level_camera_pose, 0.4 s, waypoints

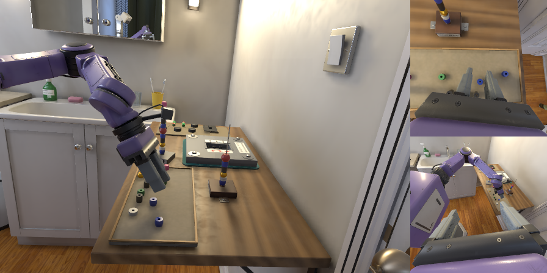R -408 -61 211, 23 50 83, 96 -25 -11, 94. L -76 290 534, 52 85 -5, -11 0 -99, 30. Camera 1216, 3 31 95, 100 -9 0
R398485303523550583596475489094 L481572384552585495489500401030

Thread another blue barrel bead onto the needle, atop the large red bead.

L479575381551586494488500401030
